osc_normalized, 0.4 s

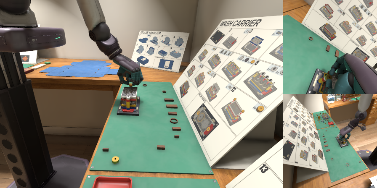R 503 55 951, -1 0 -100, 99 12 -1, 4, tips 18 33 107, 18 60 109, 7 44 72, -10 41 65, -22 40 58. Base. Camera 690 -547 1186, -21 89 -39, 97 24 3

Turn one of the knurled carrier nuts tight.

[0.000, 0.000, 0.000, 0.000, 0.000, 0.000, 0.86, -0.063, 0.001, -0.001, 0.057, -0.002, -0.001, 0.000, 0.000, 0.000, 0.000, 0.000, 0.000, 0.000, 0.000, 0.000, 0.000, 0.000, 0.000]
